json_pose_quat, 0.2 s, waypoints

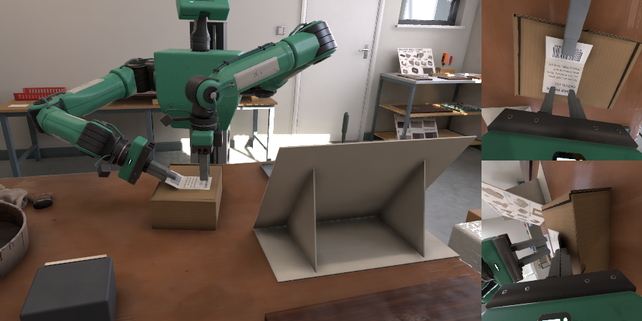R 655 46 875, -8 88 -46, 4 -46 -89, 0. L 643 132 887, 0 0 -100, -100 -9 0, 26. Base. Camera 1449 302 1246, -93 -9 -37, -11 99 2
{"right": {"position": [0.655, 0.046, 0.875], "rotation": [0.519, -0.854, -0.038, 0.021], "gripper": 0.000}, "left": {"position": [0.643, 0.132, 0.887], "rotation": [0.000, 0.739, -0.674, 0.001], "gripper": 0.026}, "base": [0.000, 0.000, 0.000]}

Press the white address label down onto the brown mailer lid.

{"right": {"position": [0.654, 0.045, 0.875], "rotation": [0.518, -0.854, -0.038, 0.021], "gripper": 0.001}, "left": {"position": [0.647, 0.130, 0.870], "rotation": [0.001, 0.738, -0.674, 0.004]}}
